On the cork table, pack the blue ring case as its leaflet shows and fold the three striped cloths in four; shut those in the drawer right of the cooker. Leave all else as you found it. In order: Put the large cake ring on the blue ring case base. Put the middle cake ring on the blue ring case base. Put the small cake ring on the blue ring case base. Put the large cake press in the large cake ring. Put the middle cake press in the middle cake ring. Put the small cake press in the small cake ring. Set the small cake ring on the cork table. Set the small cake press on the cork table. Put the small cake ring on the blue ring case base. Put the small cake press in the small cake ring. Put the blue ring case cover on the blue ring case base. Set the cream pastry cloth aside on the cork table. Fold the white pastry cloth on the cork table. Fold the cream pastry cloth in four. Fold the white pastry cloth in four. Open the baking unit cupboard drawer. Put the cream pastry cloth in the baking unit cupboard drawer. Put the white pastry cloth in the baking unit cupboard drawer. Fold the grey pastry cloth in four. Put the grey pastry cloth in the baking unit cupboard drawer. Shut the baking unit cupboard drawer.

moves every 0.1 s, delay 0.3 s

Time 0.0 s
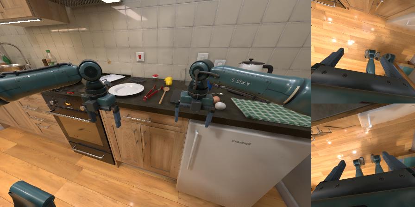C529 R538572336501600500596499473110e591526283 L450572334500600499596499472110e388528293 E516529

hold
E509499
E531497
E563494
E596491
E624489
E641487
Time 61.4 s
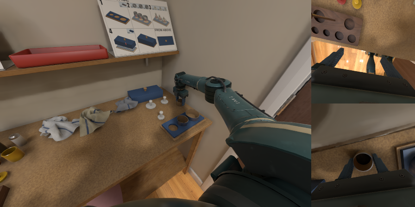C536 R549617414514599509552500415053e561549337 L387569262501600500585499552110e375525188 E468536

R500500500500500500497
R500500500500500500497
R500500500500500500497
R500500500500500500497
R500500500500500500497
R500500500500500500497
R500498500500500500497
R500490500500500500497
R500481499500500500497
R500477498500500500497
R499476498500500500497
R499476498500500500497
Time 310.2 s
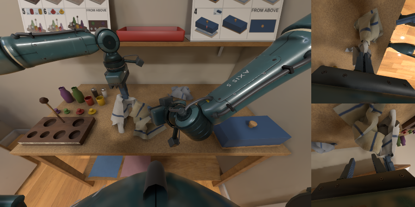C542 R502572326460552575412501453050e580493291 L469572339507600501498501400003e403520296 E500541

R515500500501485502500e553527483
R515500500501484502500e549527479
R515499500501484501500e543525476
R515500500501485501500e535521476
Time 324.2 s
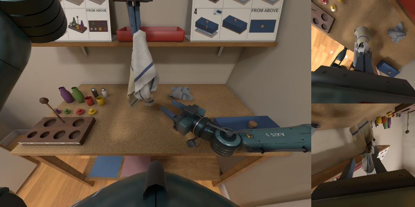C542 R512571327436509577423500436050e621552277 L485515356500600500591500542003e458496295 E500541

hold
hold
hold
hold
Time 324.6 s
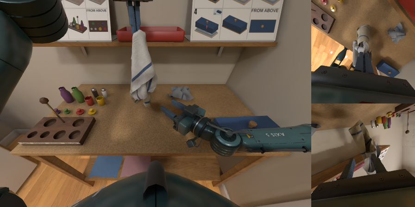C542 R512571327436509577423500436050e621552277 L485515356500600500591500541003e458496295 E500541

hold
L500500500
hold
hold
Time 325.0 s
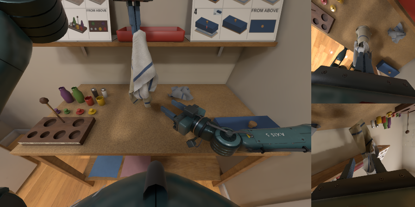C542 R512571327436509577423500436050e621552277 L485515356500600500591500541003e458496295 E500541

hold
hold
hold
hold
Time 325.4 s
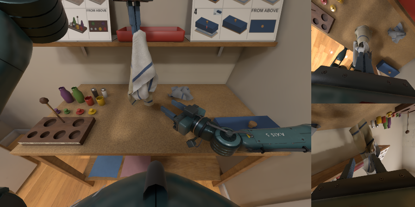C542 R512571327436509577423500436050e621552277 L485515356500600500591500541003e458496295 E500541

hold
hold
hold
hold
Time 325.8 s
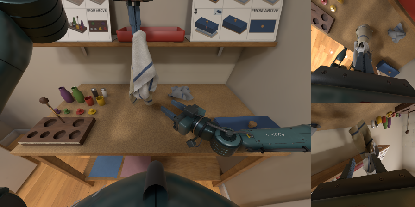C542 R512571327436509577423500436050e621552277 L485515356500600500591500541003e458496295 E500541

hold
hold
hold
hold
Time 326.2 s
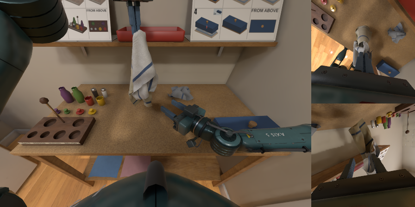C542 R512571327436509577423500436050e621552277 L485515356500600500591500541003e458496295 E500541

R496495504498497504500
R493491507495494508500
R492489509494492509500
R492488509495492509500
R491488509495492509500
R491488509494492510500
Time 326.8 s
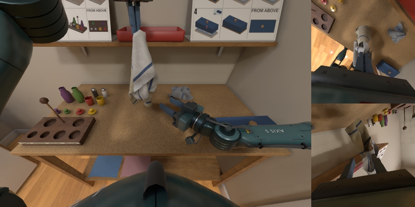C542 R510568329430507571428490431050e621551277 L485515356500600500591500541003e459496295 E500541

R491489509494492510500
R491491508495493509500
R490494508497496505500
R490496509499499502497
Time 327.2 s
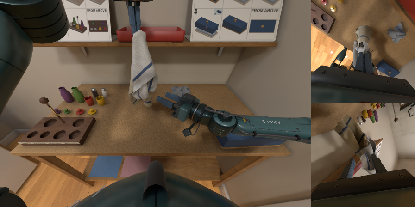C542 R506563333422503562439474425050e621552277 L485515356500600500591500541003e459496295 E500541

R489498509
R489500509
R489500509
R488500508
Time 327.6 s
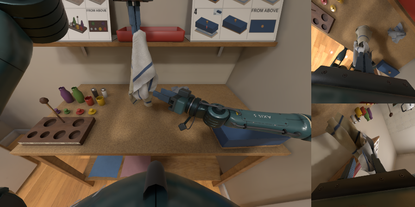C542 R501561337419500559444469424047e618554281 L485515356500600500591500541003e459496295 E500541

R490500508
R491500507
R494500505
R496500502
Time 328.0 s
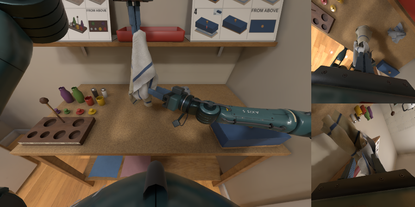C542 R497561340420500559444469424047e614554285 L485515356500600500591500541003e459496295 E500541

R499500501
hold
hold
hold
